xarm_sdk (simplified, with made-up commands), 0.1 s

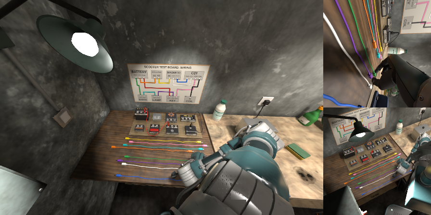R 164 -416 32, -48 -54 -70, 74 -67 1, 7, tips 14 31 124, 16 62 126, 6 44 74, -10 40 66, -21 40 59. Base. Camera 116 -59 717, 58 -47 -66, -63 -77 0
arm.set_servo_cartesian([164.1, -415.8, 31.9, 179.0, 45.8, 47.0])
arm.set_gripper_position(62)
arm.move_thumb(14.4, 31.0, 124.1)
arm.move_index(15.6, 62.4, 125.7)
arm.move_middle(6.1, 43.6, 74.1)
arm.move_ring(-10.2, 40.1, 66.0)
arm.move_little(-21.3, 39.5, 59.0)
base.move(0.0, 0.0, 0.0)

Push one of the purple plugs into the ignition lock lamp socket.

arm.set_servo_cartesian([160.8, -421.4, 27.5, 179.1, 45.8, 47.0])
arm.move_thumb(14.6, 31.0, 124.0)
arm.move_index(15.5, 62.2, 125.6)
arm.move_middle(6.5, 43.5, 74.0)
arm.move_ring(-10.3, 40.0, 66.0)
arm.move_little(-21.1, 39.8, 58.6)
